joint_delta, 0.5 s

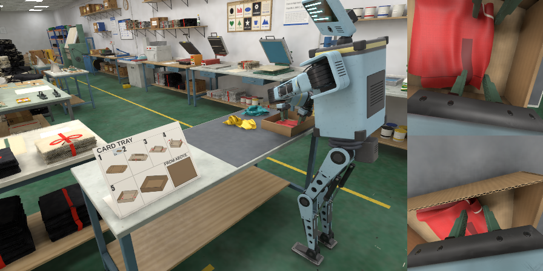R joints 76 31 -91 89 -103 82 59, 426 -153 836, -17 0 -99, 0 -100 0, 36. L joints 74 -11 -105 90 47 -82 108, 296 -152 837, 27 -8 -96, -3 -100 8, 36. Torso joints 504. Base. Camera -527 1404 1474, 71 -58 -40, -65 -76 -5

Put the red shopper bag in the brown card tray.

R568529538577560578537500 L570504576579573416511500 B500500500
